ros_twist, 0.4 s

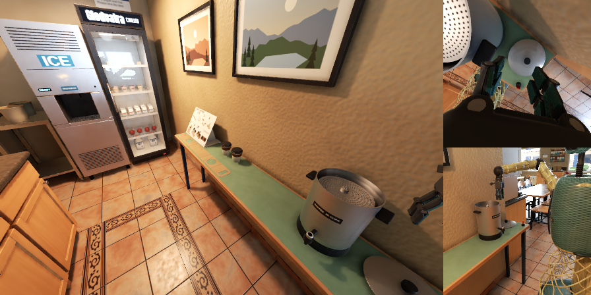R 567 -426 1081, 1 1 -100, -29 -96 -1, 56. Base. Camera 135 30 1454, 82 30 -50, 34 -94 0

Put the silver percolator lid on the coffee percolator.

twist: {linear: {x: -0.060, y: -0.076, z: -0.211}, angular: {x: 0.00, y: 0.01, z: -0.25}}
gripper: {position: 0.056}
cmd_vel: {linear: {x: 0.000, y: 0.000}, angular: {z: 0.000}}
